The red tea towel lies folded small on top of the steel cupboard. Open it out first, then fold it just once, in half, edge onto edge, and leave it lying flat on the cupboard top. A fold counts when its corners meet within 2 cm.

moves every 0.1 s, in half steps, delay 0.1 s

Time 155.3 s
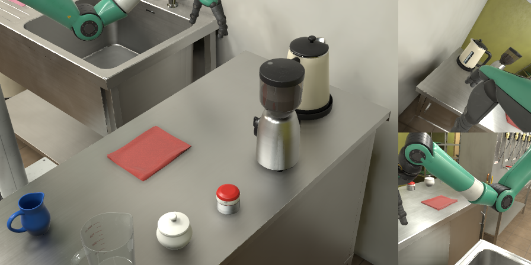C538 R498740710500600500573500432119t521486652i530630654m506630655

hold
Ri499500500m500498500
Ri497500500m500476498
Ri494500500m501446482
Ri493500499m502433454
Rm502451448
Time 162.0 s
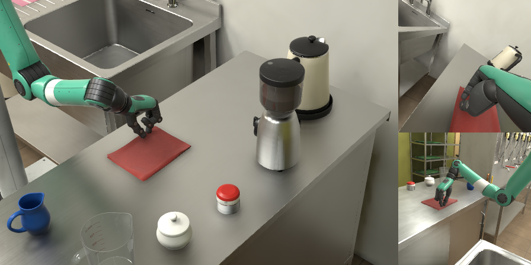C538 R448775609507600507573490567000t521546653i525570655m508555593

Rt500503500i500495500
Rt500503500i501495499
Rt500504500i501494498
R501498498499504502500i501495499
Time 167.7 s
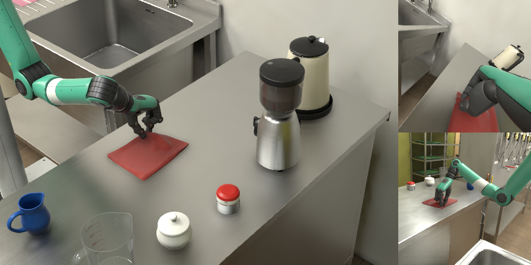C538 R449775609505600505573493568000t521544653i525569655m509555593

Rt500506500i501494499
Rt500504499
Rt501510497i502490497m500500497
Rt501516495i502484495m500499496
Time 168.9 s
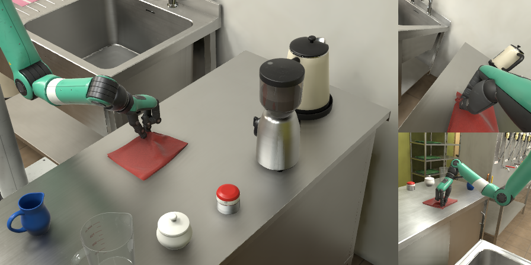C538 R449775609505600505573493568000t521546654i525566655m509554583

Rm500501497
hold
Rm500501499
hold
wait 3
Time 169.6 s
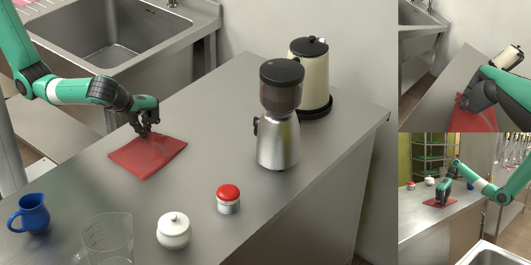C538 R449775609505600505573493568000t521546654i525566655m509555579

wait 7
R505492494500512503500
R510478490499524504500
R513470490496530505500i503484495
R512470492496530505500
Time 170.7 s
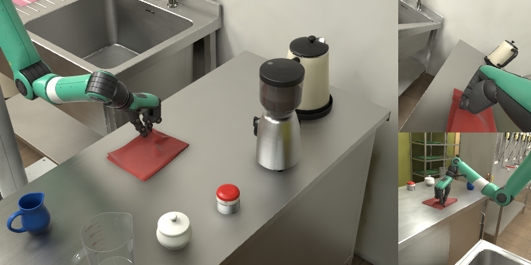C538 R450772608503600504581495559000t521546654i525565655m509555579

R510472490496526505500
R509474492498522503500t501517495
R507482495499514502500
hold
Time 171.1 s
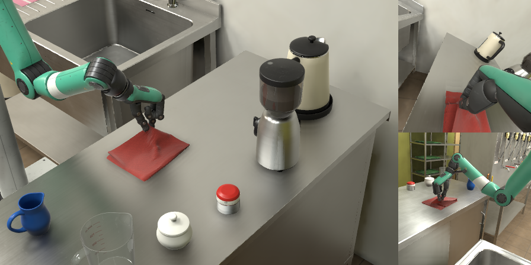C538 R452766606500600501590499543000t522547654i526566656m509555579

hold
hold
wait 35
R516478490500502500500
R533458475500504500500
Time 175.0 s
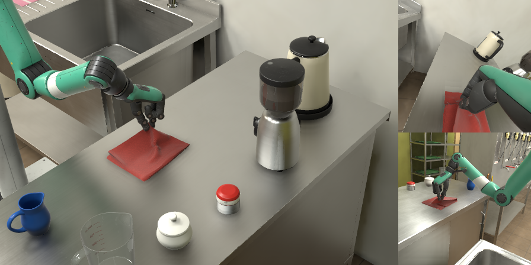C538 R452765605500600501591499542000t521547654i526566656m509555579

R548450462502506501500
R559452455502508501500
R567460448502510501500
R571472444503512500500
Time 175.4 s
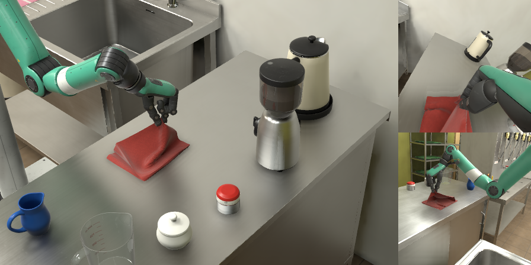C538 R464755596499600502593500537000t521547654i526566656m509555579

R575484442501512498500
R575496442501512498500
R575510442503514500500
R575520442501514498500
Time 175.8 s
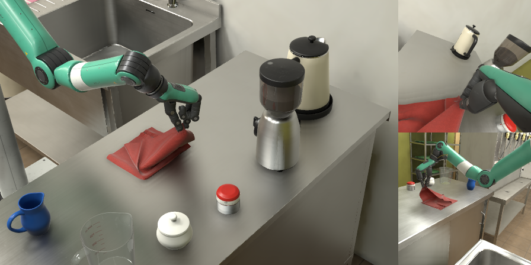C538 R481752584499600505596500529000t521547654i526566656m509555579

R571532447501512498500
R566544450500512500500
R554550458498510499500
R541552468498508496500
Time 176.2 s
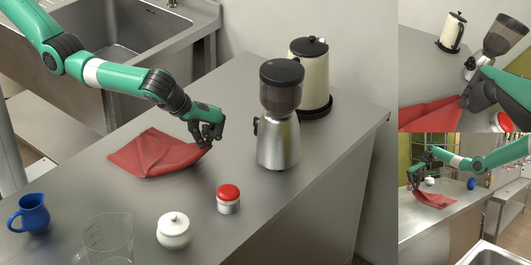C538 R496760572497600508598501520000t521547654i526566656m509555579

R527546478498506496500
R518534487
R513528490498502499500
R508524493
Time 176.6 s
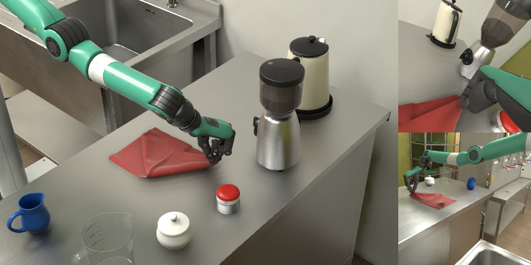C538 R501769568499600508599500517000t521547654i526566656m509555579

hold
R501504498
hold
hold
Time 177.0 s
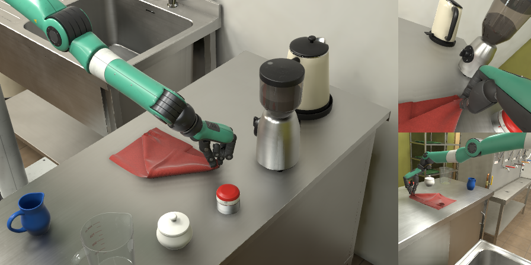C538 R502771567499600508599500516000t521547654i526566656m509555579

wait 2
Rt502516495i502484495
Rt502505497i500495498m500500503
Rt501489499i497516501m500500507
Rt501480499i496525500m500499513
Rt501479499i496527499m500498510
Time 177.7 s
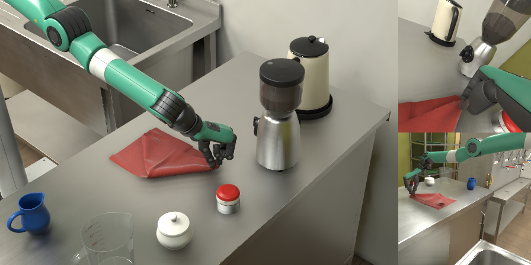C538 R502771567499600507599500516000t521544654i525566656m509555582

Rt500486500i498516498m500500507
Ri499506499
hold
hold
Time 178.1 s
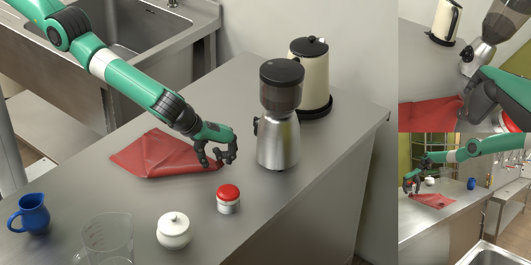C538 R502771567499600507599500516029t522524653i522592655m509554593

hold
hold
R500498500
R501496498
R501494498
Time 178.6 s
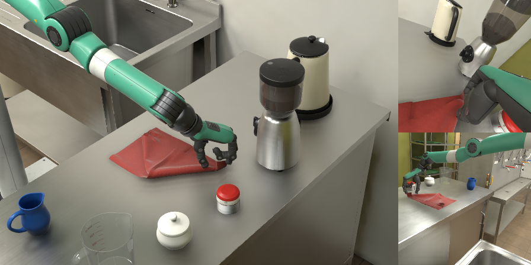C538 R502771567499600507599500516029t521524653i522592655m509555593

R500490500
R500480500
R498470503
R488466511
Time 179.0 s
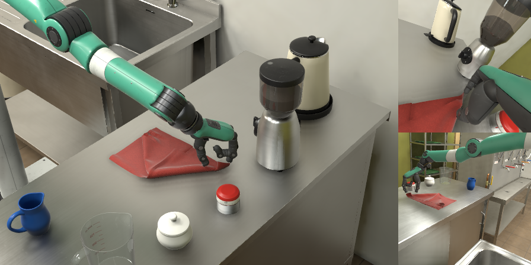C538 R502768567499600507599500516029t521524653i522592655m509555593

R481464518
R470470525498502499500
R455480533
R441490542
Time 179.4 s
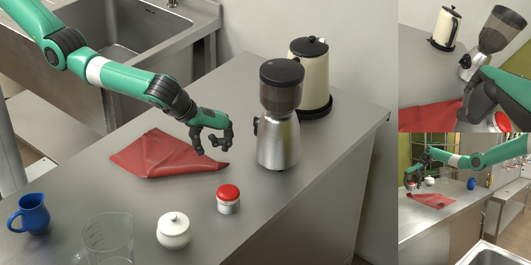C538 R498761570500600506599499515029t521524653i522592655m509555593

R431496545500500500500
R424502550498502499500
R419506553497502500500
R418506555
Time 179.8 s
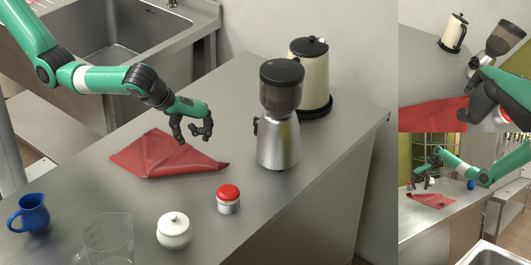C538 R483759580502600505599498514029t522524653i522592655m509555593

R419506553500500500500
R420508552498500499500
R425510553
R430512552499502502500
